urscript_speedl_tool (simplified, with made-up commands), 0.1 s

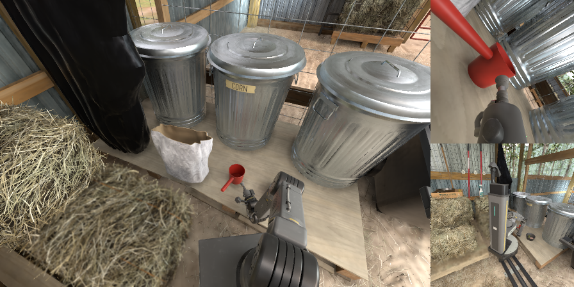R 158 957 541, -32 -2 95, 31 -95 9, 40. Base. Head -6 48. Camera 1037, 0 74 67, 100 0 0

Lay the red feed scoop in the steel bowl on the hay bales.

speedl(in_tool([0.000, 0.000, 0.000, 0.00, 0.00, 0.00]), a=5)
rq_move(0)
set_base([0.000, 0.000, 0.00])
set_head([0.00, 0.00])
